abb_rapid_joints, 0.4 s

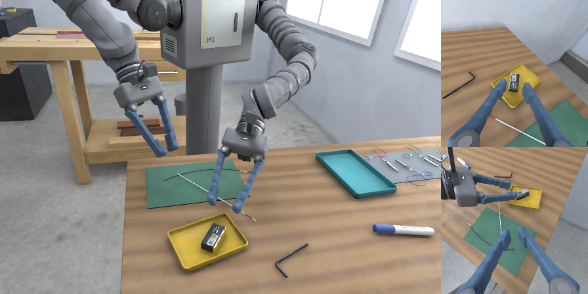R joints -5 123 -25 135 -135 20 57, 442 -399 125, 57 15 -81, 25 -97 0, 18. L joints 71 -14 -89 57 -139 37 16, 612 -353 69, 43 -69 -57, -85 -53 -1, 39. Camera 965 -655 476, -67 53 -51, 59 80 6
T_ROB_R: MoveAbsJ [-4.8,123.1,-24.9,134.9,-134.7,20.1,57.4], vmax, fine, tool0;
T_ROB_R: g_MoveTo 18.0;
T_ROB_L: MoveAbsJ [71.1,-13.9,-89.2,56.7,-138.8,37.0,15.9], vmax, fine, tool0;
T_ROB_L: g_MoveTo 38.6;

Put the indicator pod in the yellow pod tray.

T_ROB_R: MoveAbsJ [-4.9,123.1,-24.8,134.9,-134.7,20.2,57.4], vmax, fine, tool0;
T_ROB_L: MoveAbsJ [75.0,-3.8,-88.3,76.5,-145.8,46.2,23.5], vmax, fine, tool0;
